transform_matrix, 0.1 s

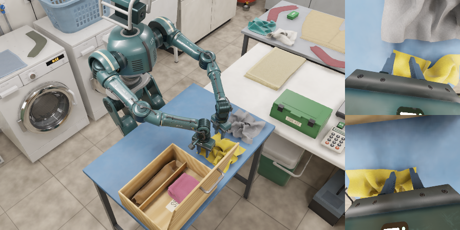R 598 -87 814, 2 1 -100, -99 -15 -2, 38. L 586 72 814, 0 -1 -100, 98 -20 0, 38. Base. Camera 1154 -869 2084, -49 50 -72, 74 67 -4
right matrix: 0.148 -0.989 0.020 0.598 -0.989 -0.148 0.015 -0.087 -0.011 -0.022 -1.000 0.814; gripper: 0.038
left matrix: 0.199 0.980 0.004 0.586 0.980 -0.199 -0.006 0.072 -0.005 0.005 -1.000 0.814; gripper: 0.038
base: 0.000 0.000 0.000

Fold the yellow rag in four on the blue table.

right matrix: 0.148 -0.989 0.005 0.598 -0.989 -0.148 0.011 -0.088 -0.010 -0.007 -1.000 0.809; gripper: 0.034
left matrix: 0.199 0.980 0.002 0.587 0.980 -0.199 -0.007 0.073 -0.006 0.003 -1.000 0.809; gripper: 0.033
